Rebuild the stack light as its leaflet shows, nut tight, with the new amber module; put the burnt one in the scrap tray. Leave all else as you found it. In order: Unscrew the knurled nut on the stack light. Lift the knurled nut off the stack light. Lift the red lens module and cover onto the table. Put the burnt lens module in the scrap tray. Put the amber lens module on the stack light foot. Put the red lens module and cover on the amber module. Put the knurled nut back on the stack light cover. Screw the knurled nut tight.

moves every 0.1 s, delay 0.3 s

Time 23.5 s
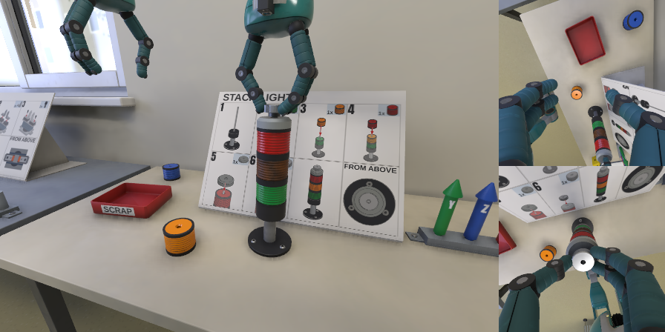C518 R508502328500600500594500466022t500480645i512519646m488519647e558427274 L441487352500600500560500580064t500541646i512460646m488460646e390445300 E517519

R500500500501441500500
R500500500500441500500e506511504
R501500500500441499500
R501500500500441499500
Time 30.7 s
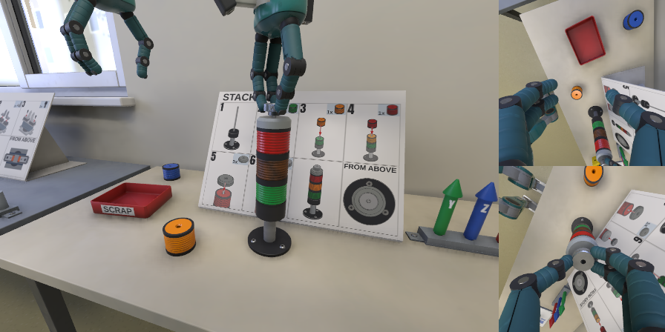C518 R509502327500600500450500587020t500481645i512519646m488518646e565439278 L441487352500600500560500580064t500541646i512460646m488460646e390444300 E517519

R499500501500440500500
R499500500500440500500
R499500500500441500500e500507502
R499500500500441499500
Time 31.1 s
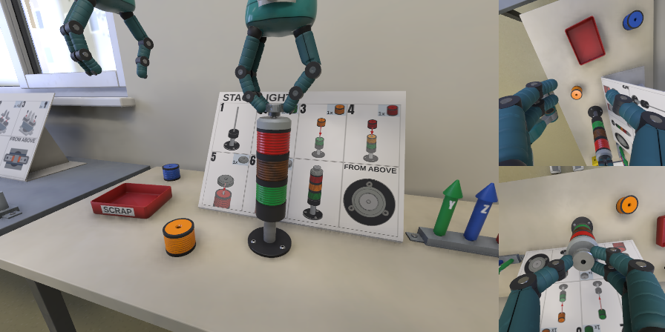C518 R509502328500600500401500515020t500481645i512519646m488518646e566442279 L441488352500600500560500580064t500541646i512460646m488460646e390445300 E517519

R499500500500441499500e499505501
R499500500500441500500
R499500500500440500500e500505501
R499500499500440500500
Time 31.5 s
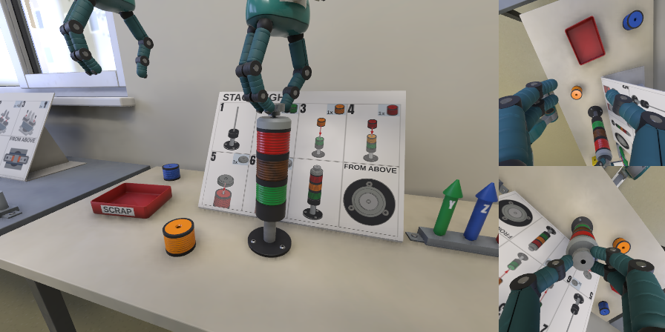C518 R509502328500600500426500433020t500481645i512519646m488518646e565446280 L441488352500600500560500580064t500541646i512460646m488460646e390445300 E517519

R500500499500443500500e500503501
R500500499500452500500
R500500500501466500500t500510497i500494499m500493498
R500500500501493500500t500503499i500498499m500498499
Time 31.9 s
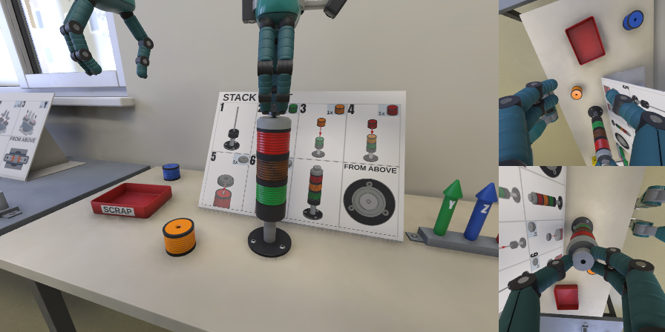C518 R508502328500600500506500400020t500481645i512519646m488518646e566448280 L441488352500600500560500580064t500541646i512460646m488460646e390445300 E517519

R501500500500520500500t500499500i500501500m500501500
R501500500500541500500t500498500i500502500m500502500e500495499
R501500500500553500500t500497500i500503500m500503500
R501500500500556500500t500496500i500504500m500504500e499493499
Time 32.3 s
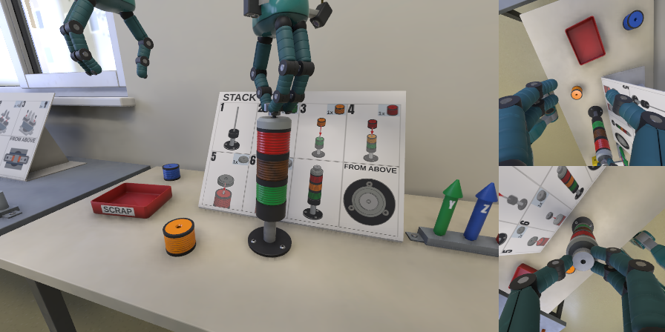C518 R508502328500600500536500407022t500480645i512519646m488519646e566449280 L441488352500600500560500580064t500541646i512460646m488460646e390445300 E517519

R501500500499557500500
R501500500500558500500m500503500
R500500500500558500500t500498500m500502500e500494498
R500500499500557501500i500501501
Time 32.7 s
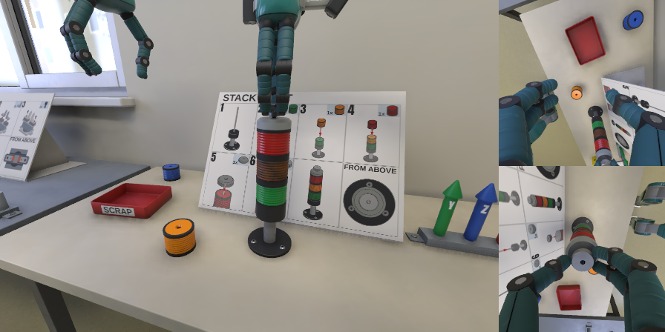C518 R509502328500600500461500408030t500476645i512523646m488523647e566446280 L441488352500600500560500580064t500541646i512460646m488460646e390445300 E517519

R500499499500557501500i500501501e500491498
R501500499500557500500
R500499500500558500500
R500500499500558501500e498492499
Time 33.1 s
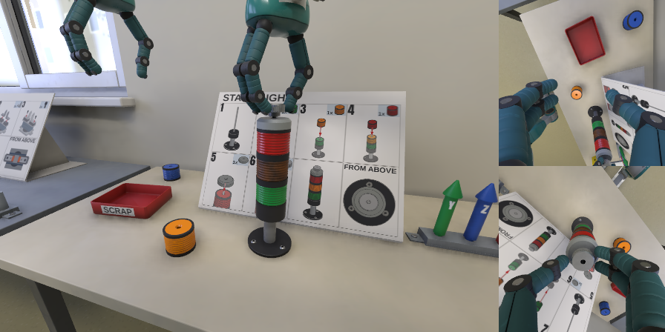C518 R509502328500600500404500471034t500474645i512525646m488525647e566443279 L441488352500600500560500580064t500541646i512460646m488460646e390445300 E517519

R499500499500557501500
R500500500500557500500
R500500500499557500500e497491497
R499500500500557501500
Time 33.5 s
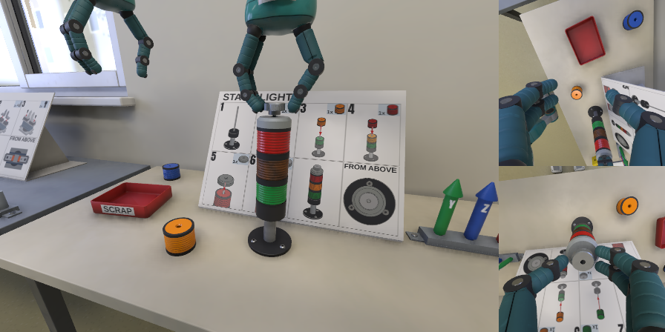C518 R509501327500600500416500554034t500473645i512525647m488525647e565439278 L441487352500600500560500580064t500541646i512460646m488460646e390444300 E517519

R499499500500557500500
R499501500500558500500e496491498
R499500500500558501500 Le500503501
R499500500500557501500e494489497
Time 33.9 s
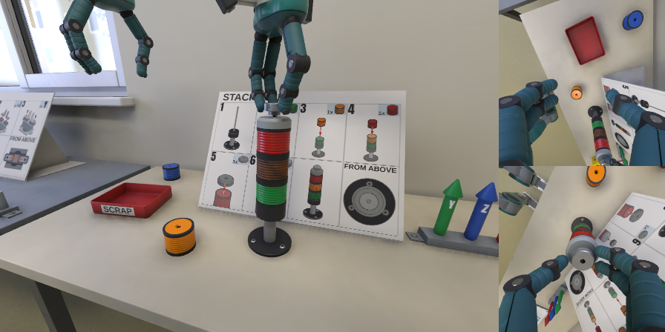C518 R509502327500600500487500599034t500473645i512525647m488525647e564437278 L441487352500600500560500580064t500541646i512460646m488460646e390445300 E517519

R500501500500555500500t500504500i500495500m500496500
R499496501500546500500t500505500m500495500
R500501500500535500500t500505500i500494500m500495500
R500501500500519500500t500505500i500494500m500495500
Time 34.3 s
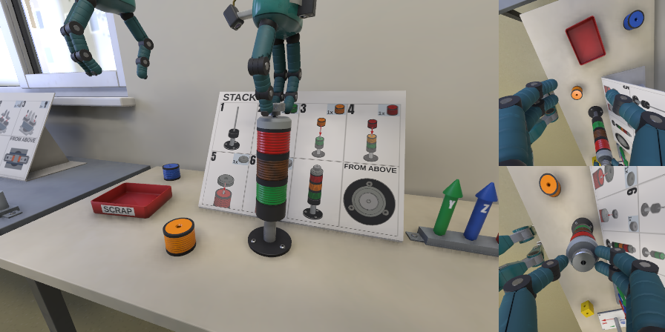C518 R508502327500600500567500574034t500474645i512525647m488525647e561432276 L441487352500600500560500580064t500541646i512460646m488460646e390445300 E517519

R500500500t500505500i500494500m500495500
R500500500500501500500t500502499i500498499m500498499
Rt500506497i500495497m500495498
Rt500511496i500491497m500492497
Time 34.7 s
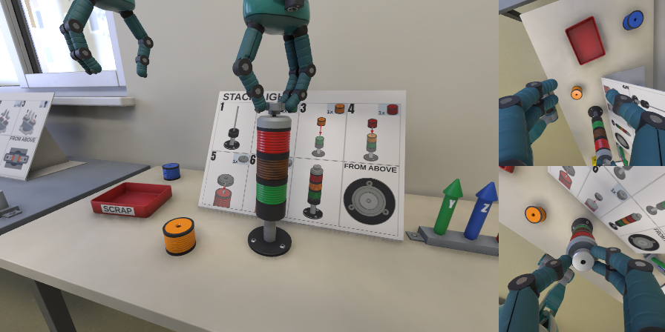C518 R508502327500600500592500539023t500479646i512519647m488520647e561431276 L441487352500600500560500580064t500541646i512460646m488460646e390445300 E517519

R500500500500497500500t500513496i500489497m500491497
R500500500500486500500t500512496m500491497e500500500
R500500500500473500500i500489496m500490497
R501500499500459500500
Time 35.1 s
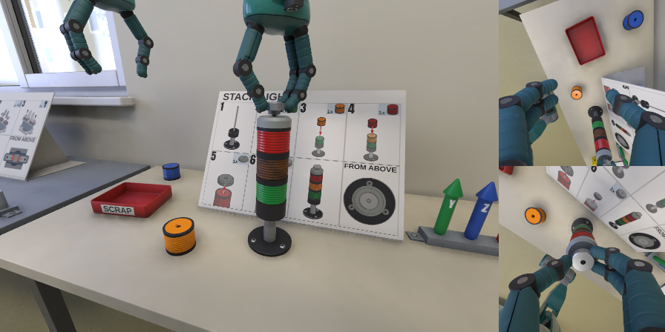C518 R508502328500600500591500541021t500481645i512519647m488519646e561431276 L441487352500600500560500580064t500541646i512460646m488460646e390445300 E517519

R501500499500449500500e506507502
R501500500500444500500
R501500500500442500500
R501500500500443500500e504509503
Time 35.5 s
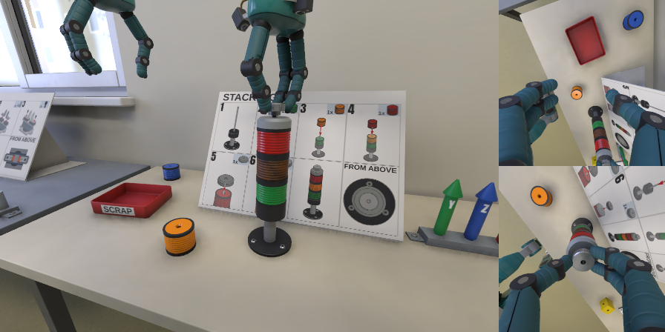C518 R508502327500600500555500584021t500481645i512518647m488518646e562433276 L441488352500600500560500580064t500541646i512460646m488460646e390445300 E517519

R501500500500443499500
R501500500500443499500
R501500500500443500500e502506502
R501500501500442500500
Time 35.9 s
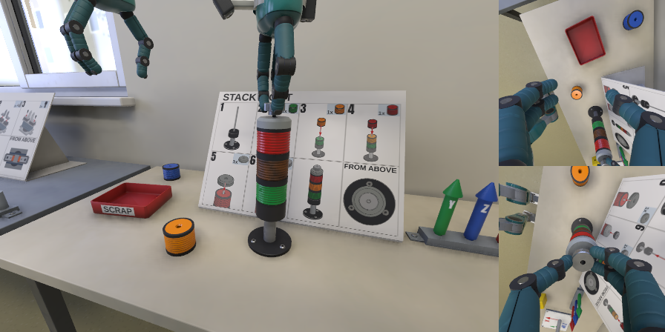C518 R509502327500600500471500596021t500481645i512518647m488518646e564438278 L441488352500600500560500580064t500541646i512460646m488460646e390445300 E517519

R501500501500442500500
R501500501500443500500e502508502
R500500501501443500500
R500500501501443499500e500504501
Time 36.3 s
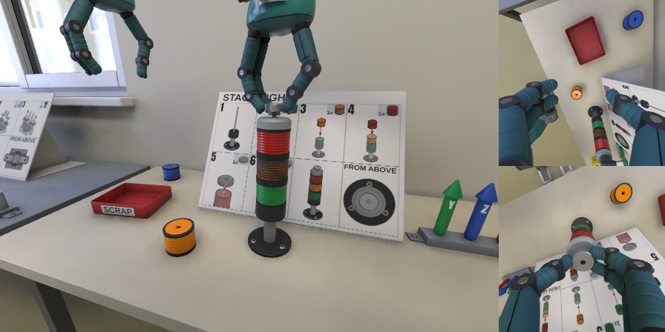C518 R509502327500600500408500540021t500481645i512518647m488518646e565442279 L441488352500600500560500580064t500541646i512460646m488460646e390445300 E517519

R500500501500442499500
R499500501500442500500
R500501500500443500500e502506501
R500500500500443500500
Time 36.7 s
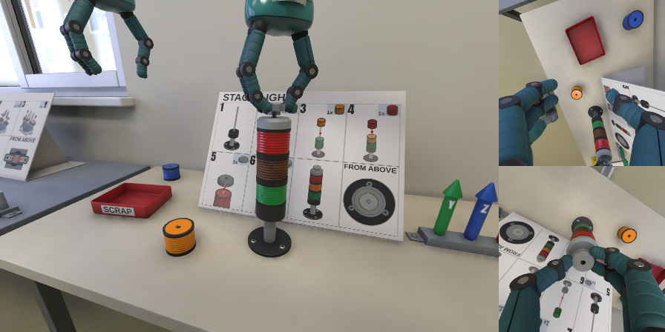C518 R509502328500600500410500456021t500481645i512518646m488518646e566444279 L441488352500600500560500580064t500541646i512460646m488460646e390445300 E517519

R499500500500443499500
R499500500500443499500e500504500
R499500500500444500500
R499500500500453500500
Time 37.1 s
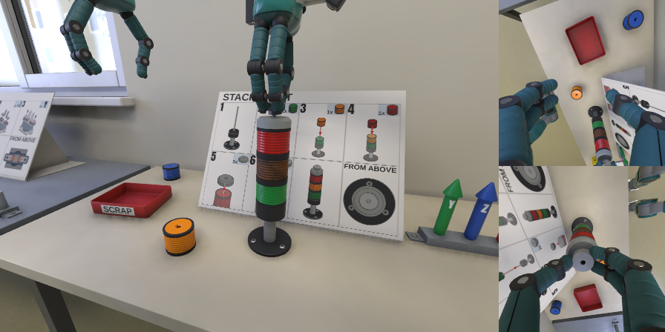C518 R509502328500600500475500403020t500481645i512518646m488518646e566447280 L441487352500600500560500580064t500541646i512460646m488460646e390445300 E517519

R499500500500465500500e500502500
R499498500500481500500
R500496500500494500500
R500494500
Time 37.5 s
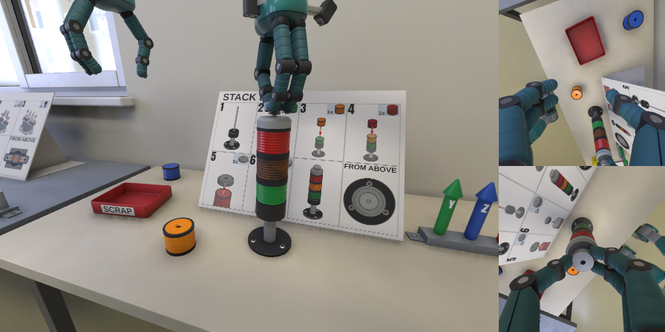C518 R508502328500600500544500410020t500481645i512518646m488518646e566449281 L441487352500600500560500580064t500541646i512460646m488460646e390445300 E517519

R500493500
R500495500
hold
hold
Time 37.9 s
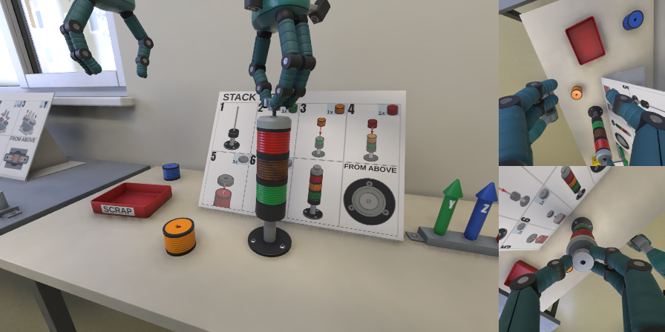C518 R508499328500600500549500413020t500481645i512518646m488518646e565447280 L441487352500600500560500580064t500541646i512460646m488460646e390445300 E517519

hold
R504490499 L512501496
R510481497500501500500 L526502491
R524483492500509500500 L539503487
R539491488500517500500e538492488 L547504485
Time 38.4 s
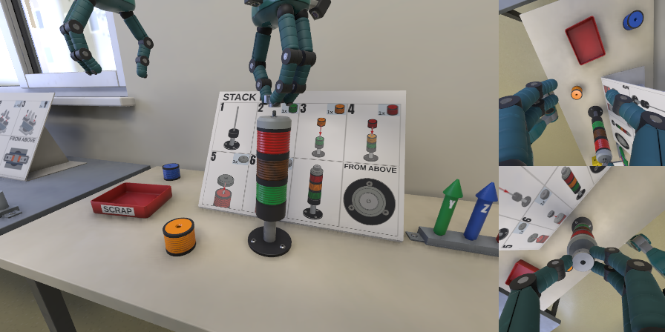C518 R509497328500600500548500412020t500481645i512518646m488518646e566446280 L443488351500600500560500580064t500541646i512460646m488460646e391445301 E517519

R547496486500520500500e545494484 L551505483
R549497485500520500500e544496482 L552505482
R549498485499519500500e543498479 L551506483
R548496486500519500500e541498476 L551503484
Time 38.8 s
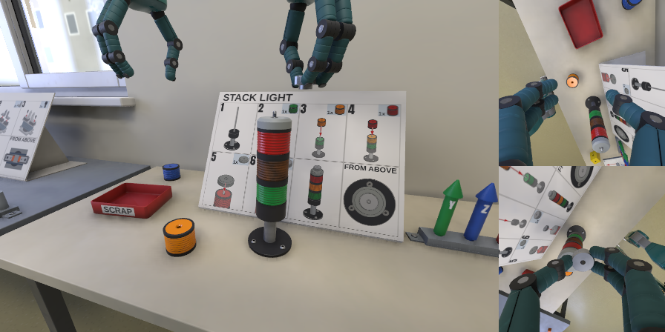C518 R524492323500600501529500404020t500481645i512518646m488518646e580443275 L462489344500600500560500580064t500541646i512460646m488460646e399446307 E517519

R548498485500519500500e538499475 L552505483
R548496485499519500500e535498473 L552505483
R549497485499519500500e532498472 L551505483
R548497486500519500500e530497470 L548504484
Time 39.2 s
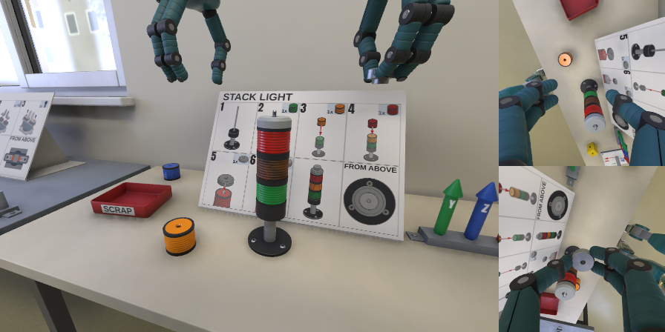C518 R545491316500600501500501400020t500481645i512518646m488518646e598442264 L485491336500600500560500580064t500541646i512460646m488460646e415446314 E517519

R547497486500519500500 L539503487
R544498486499518500500 L527503491
R535497489499514500500 L514502495
R525498493500510500500
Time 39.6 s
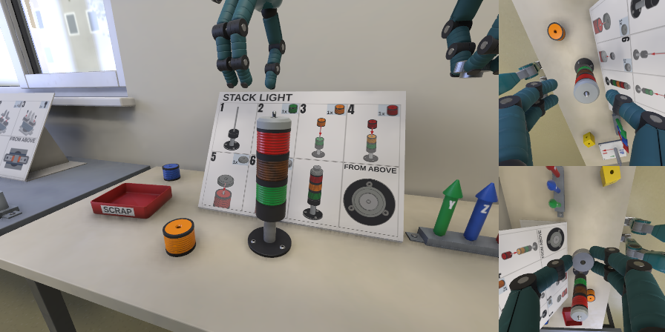C518 R566490309500600500471500404020t500481645i512518646m488518646e611442251 L505494329499600500560501580064t500541646i512460646m488460646e433446318 E517519

R513499497
hold
R500499500499500499500
hold
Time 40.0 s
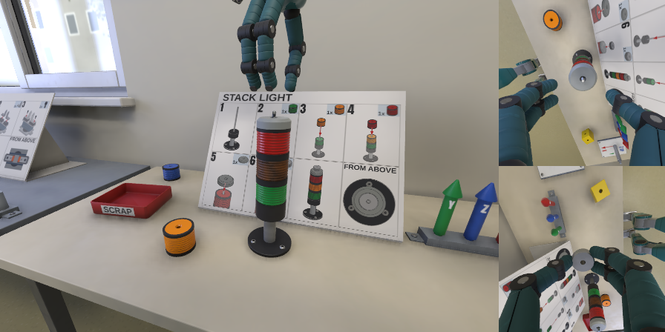C518 R577490305500600500456500410020t500481645i512518646m488518646e617442243 L509494328500600500560500580064t500541646i512460646m488460646e436446318 E517519

R500500500500500500500
R500500500 L500501500t500499500i500501500m500501500
L500510502
L499520503t500496500i500504500m500504500
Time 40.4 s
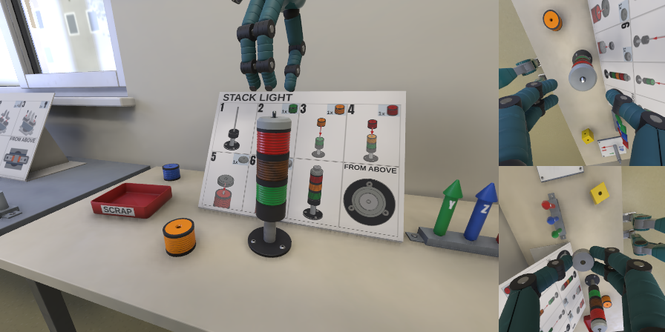C518 R578489305500600500456500410020t500481645i512518646m488518646e617442243 L509494328500600500560500580064t500541646i512460646m488460646e436446318 E517519

L499527503t500496499i500503500m500503500
L499530502t500497500i500503500m500503500
L500528500t500495500i500505500m500505500
Rt500512495i500491497m500491497 L500521500t500495500i500505500m500505500
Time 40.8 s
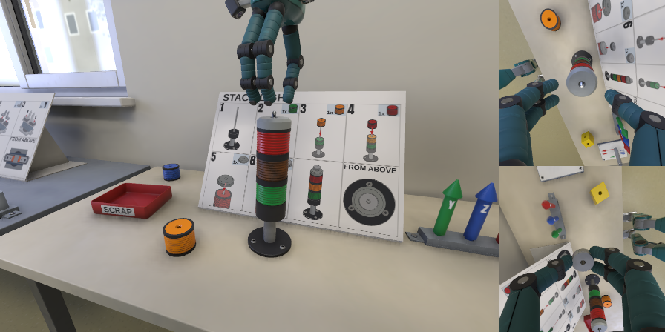C518 R578489305500600500456500410020t500481645i512518646m488518646e617442243 L508502329500600500560500580058t500538646i512463647m488463647e435450319 E517519

L500512500t500495500i500505500m500505500
Lt500495500i500505500m500505500
Lt500495500i500505500m500505500
Lt500497500i500502500m500502500
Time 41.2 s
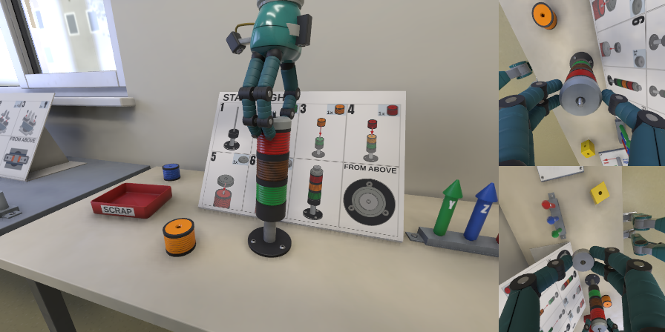C518 R578489305500600500456500410020t500481645i512518646m488518646e617442243 L508511329500600500560500580048t500533645i512468647m488468647e435455319 E517519

Lt500491498i500506499m500506499
Lt500485495i500511497m500511497
L500498500t500484495i500512497m500512497
L500488500t500484496i500513497m500513497
L500476500
L500467500
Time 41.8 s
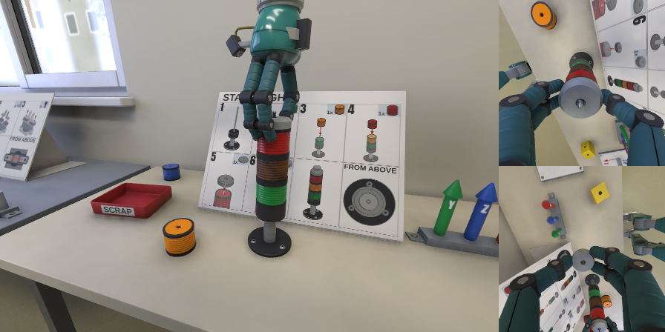C518 R578489305500600500456500410020t500481645i512518646m488518646e617442243 L508511329500600500560500580044t500530645i512469647m488469646e435455319 E517519

L500462500e503478496
L500460498
L500465494
L500489481
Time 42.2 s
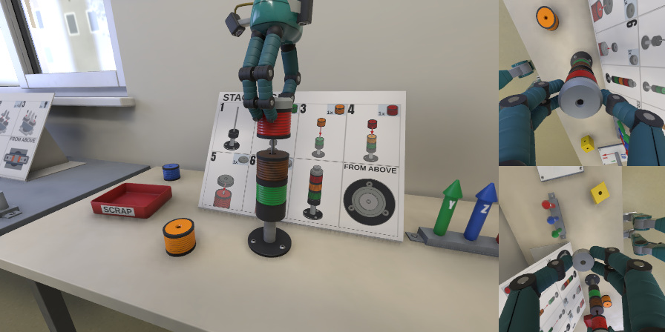C518 R578489305500600500456500410020t500481645i512518646m488518646e617442243 L508500329500600500560500580044t500530645i512470646m488470646e435448318 E517519

L500516468
L500531462
L501534462
L501536463
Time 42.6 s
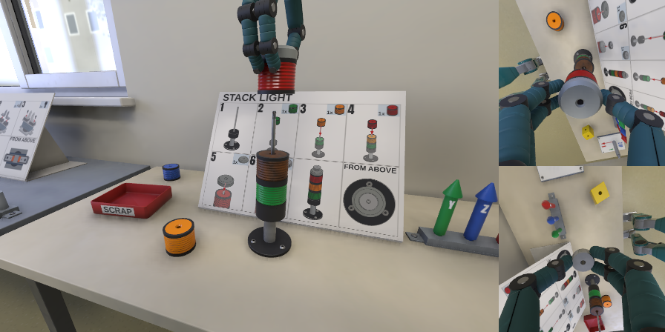C518 R578489305500600500456500410020t500481645i512518646m488518646e617442243 L508491323500600500560500580044t500530645i512470646m488470646e435445318 E517519

L501539466
L501543473
L502546481e508520503
L503549492
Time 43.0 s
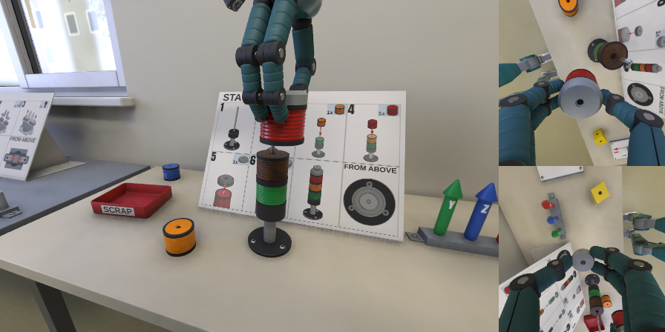C518 R578489305500600500456500410020t500481645i512518646m488518646e617442243 L508506307500600500560500580044t500530645i512470646m488470646e435451319 E517519

L503550501
L502548505
L502543506
L501537504
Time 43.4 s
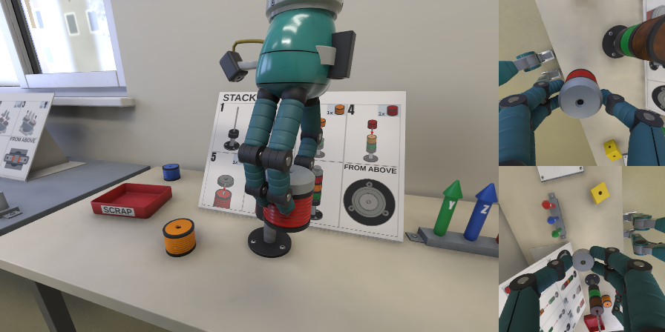C518 R578490305500600500456500410020t500481645i512518646m488518646e617442243 L509527300499600500560501580044t500530645i512470646m488470646e438462320 E517519

L501532502
L501528501
L500523500t500488497i500510498m500510498
L500513501t500496499i500503499m500503499
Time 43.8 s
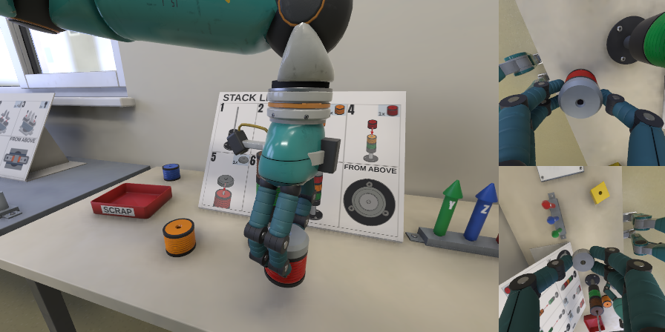C518 R578490305500600500456500410020t500481645i512518646m488518646e617442243 L510546302499600500560501580044t500530645i512470646m488470646e440473320 E517519

L500504500t500501500i500499500m500499500
Lt500502500i500498500m500498500
Lt500503500i500497500m500497500
Lt500504500i500496500m500496500
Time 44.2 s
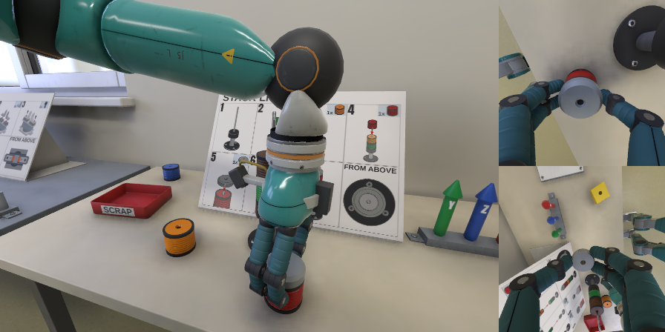C518 R577489305500600500456500410020t500481645i512518646m488518646e617442243 L510554302500600500560500580045t500530645i512469646m488469646e440477320 E517519

Lt500508500i500493500m500493500
Li500495500m500495500
Lt500504500
hold
hold
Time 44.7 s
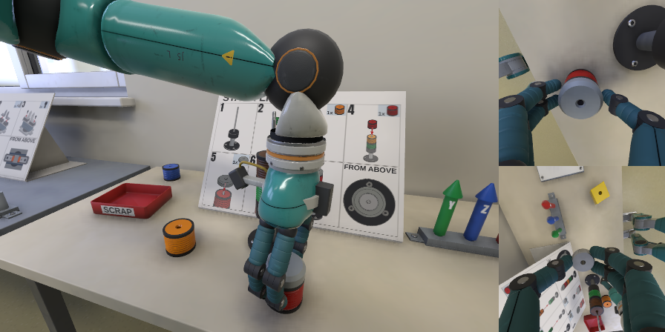C518 R578490305500600500456500410020t500481645i512518646m488518646e617442243 L510554302500600500560500580058t500538645i512463646m488463646e440477320 E517519

hold
L500489500t500501500i500499500m500499500
L500476500e498483502
L500464501t500501500e497475502
L500456503
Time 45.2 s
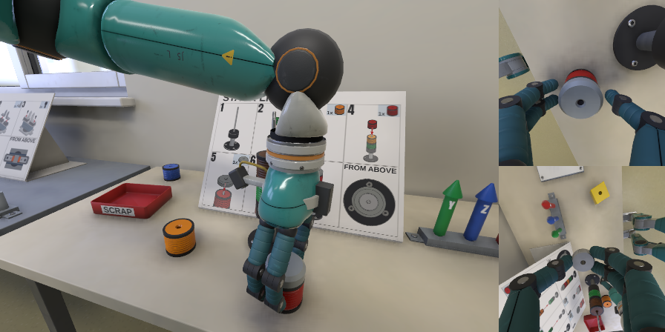C518 R578490305500600500456500410020t500481645i512518646m488518646e617442243 L510552302500600500560500580062t500540645i512461646m488461646e440476320 E517519

L501452505
L502451508
L501452513
L499454519
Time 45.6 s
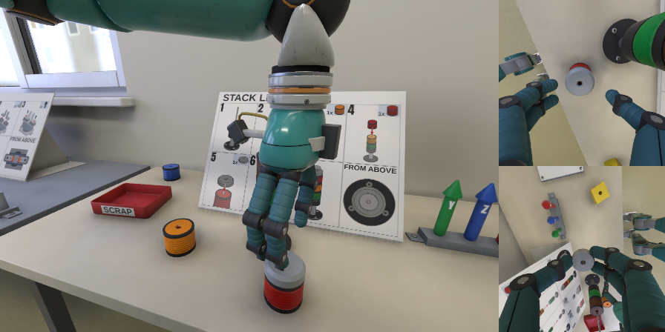C518 R578489305500600500456500410020t500481645i512518646m488518646e617442243 L510534303500600500560500580063t500541645i512461646m488461646e438465320 E517519

L498458525
L497461531
L496464534
L496470535t500497500i500503500m500503500
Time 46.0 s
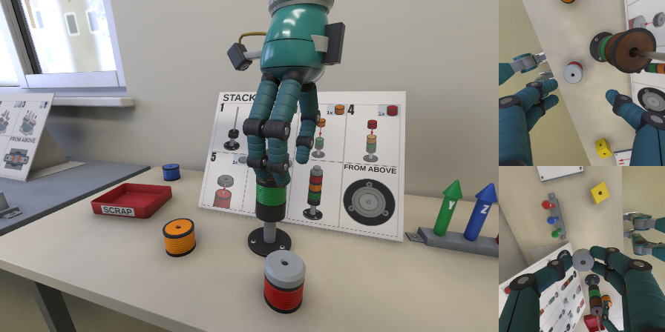C518 R578490305500600500456500410020t500481645i512518646m488518646e617442243 L510513312500600500560500580063t500541645i512461646m488461646e436454319 E517519

L496494530t500496500
L497519523t500497500
L498536512t500495500i500504500m500504500
L500540504i500504500m500504500e498515502
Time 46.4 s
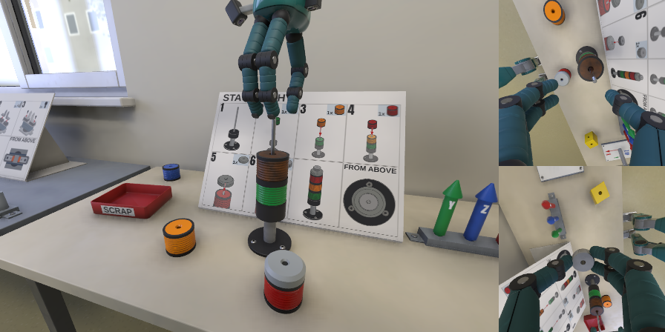C518 R578490305500600500456500410020t500481645i512518646m488518646e617442243 L509503326500600499560500580059t500539645i512462646m488462646e435450319 E517519

L501535500t500495500i500505500m500505500e500514502
L500525499t500495500i500505500m500505500e498511501
L500514500t500495500i500505500m500505500
L500504500t500500501i500505500m500501500
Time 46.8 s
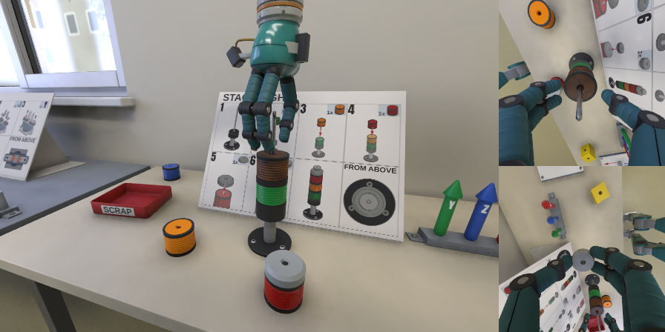C518 R578489305500600500456500410020t500481645i512518646m488518646e617442243 L508518329500600500560501580050t500534645i512467646m488467646e435457320 E517519

Lt500497500i500502500m500502500
Lt500491498i500506499m500507499
Lt500484496i500510498m500511498
Lt500484495i500511497m500512497
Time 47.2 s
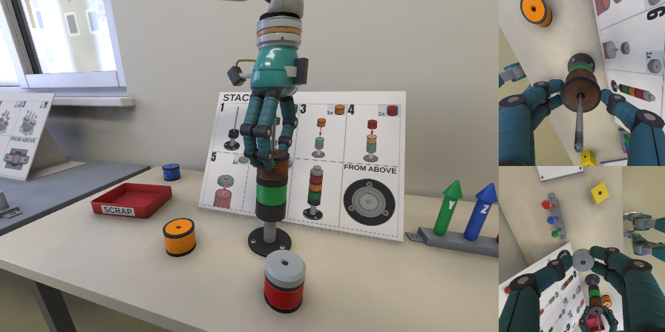C518 R578489305500600500456500410020t500481645i512518646m488518646e617442243 L508522329500600500560500580045t500531646i512469647m488469647e435459320 E517519

L500498500t500483495i500513497m500513497
L500488500
L500475500
L500462500
L500454500
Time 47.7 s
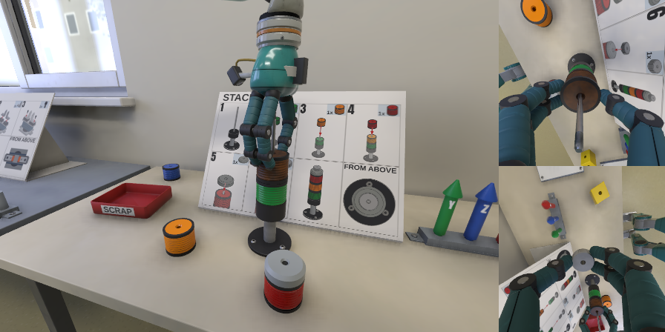C518 R578489305500600500456500410020t500481645i512518646m488518646e617442243 L508520329500600500560500580043t500530645i512470646m488470646e435458320 E517519

L500451500
L498452501
L490462504
L480476508
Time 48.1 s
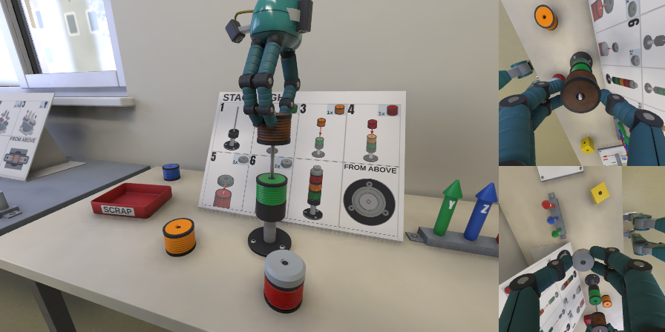C518 R578489305500600500456500410020t500481645i512518646m488518646e617442243 L508501329500600500560500580043t500530645i512470646m488470646e435449319 E517519

L469498514
L462517517
L458527518
L458527518
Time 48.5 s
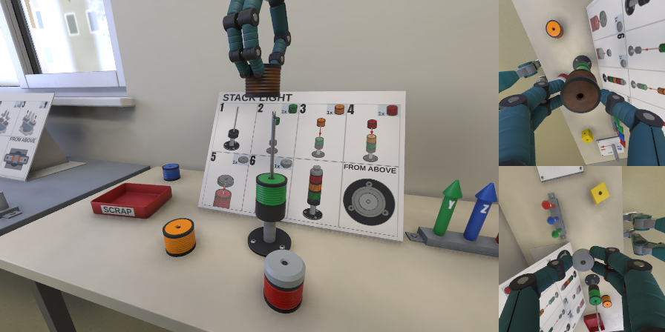C518 R578489305500600500456500410020t500481645i512518646m488518646e617442243 L500490333500600500560500580043t500530645i512470646m488470646e428445317 E517519

L458527518
L459527519e469509490
L459527519e472506489
L458526518
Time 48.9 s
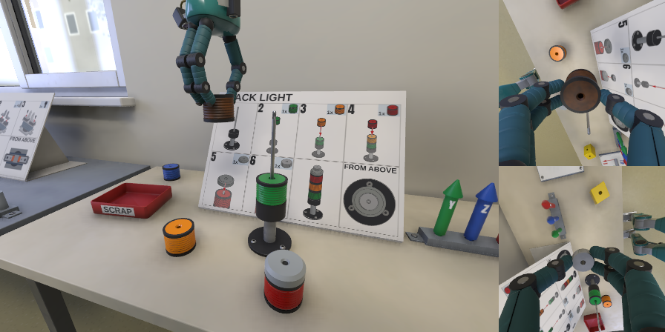C518 R578489305500600500456500410020t500481645i512518646m488518646e617442243 L482502341500600500560500580043t500530645i512470646m488470646e413451314 E517519

L458526518
L459527518
L459527519
L459526519
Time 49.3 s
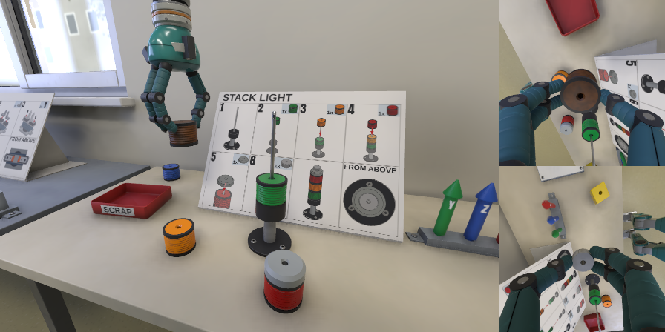C518 R578489305500600500456500410020t500481645i512518646m488518646e617442243 L463514350500600500560500580043t500530645i512470646m488470646e401454310 E517519

L458526518500499500500
L459527518
L461528518
L466529516
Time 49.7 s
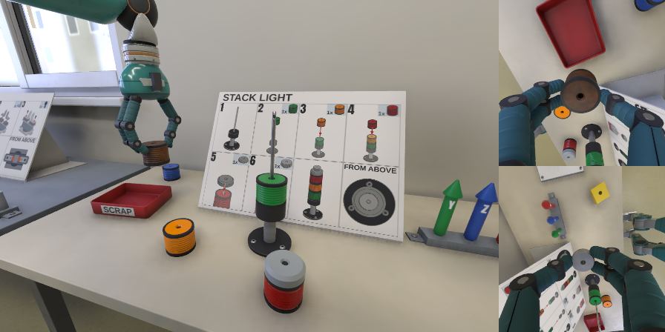C518 R578489305500600500456500410020t500481645i512518646m488518646e617442243 L445526358500600499559501581043t500530645i512470646m488470646e393459306 E517519

L477527510
L490523504
L498514501
hold
